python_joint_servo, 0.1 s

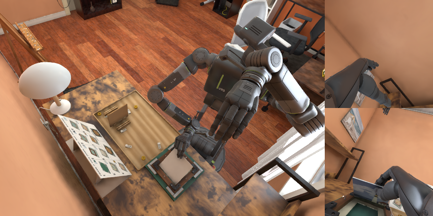R joints 54 27 -116 107 -57 -98 127, 436 -48 122, 87 22 -44, 48 -15 87, 0, tips 15 39 124, 22 52 126, 6 52 125, -10 43 56, -22 42 51. L joints 124 13 -66 71 49 -88 51, 569 39 710, 59 0 -81, -81 0 -59, 96, tips 15 12 123, 21 -106 124, 4 -106 125, -13 -107 122, -28 -104 102. Torso joints 321. Base. Camera 893 35 1145, -53 -27 -81, -56 82 8
right.servo_j([0.937, 0.474, -2.017, 1.870, -0.986, -1.712, 2.215])
right.gripper.move(0.000)
right.move_thumb(0.015, 0.039, 0.124)
right.move_index(0.022, 0.052, 0.126)
right.move_middle(0.006, 0.052, 0.125)
right.move_ring(-0.010, 0.043, 0.056)
right.move_little(-0.022, 0.042, 0.051)
left.servo_j([2.158, 0.226, -1.158, 1.248, 0.853, -1.532, 0.887])
left.gripper.move(0.096)
left.move_thumb(0.015, 0.012, 0.123)
left.move_index(0.021, -0.106, 0.124)
left.move_middle(0.004, -0.106, 0.125)
left.move_ring(-0.013, -0.107, 0.122)
left.move_little(-0.028, -0.104, 0.102)
torso.move(0.321)
base.move(0.000, 0.000, 0.000)

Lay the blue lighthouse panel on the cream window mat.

right.servo_j([0.902, 0.479, -1.996, 1.830, -1.034, -1.696, 2.244])
right.move_thumb(0.017, 0.058, 0.116)
right.move_index(0.021, 0.041, 0.122)
right.move_middle(0.005, 0.043, 0.120)
right.move_ring(-0.011, 0.042, 0.056)
right.move_little(-0.021, 0.041, 0.051)
left.servo_j([2.156, 0.227, -1.158, 1.249, 0.853, -1.532, 0.887])
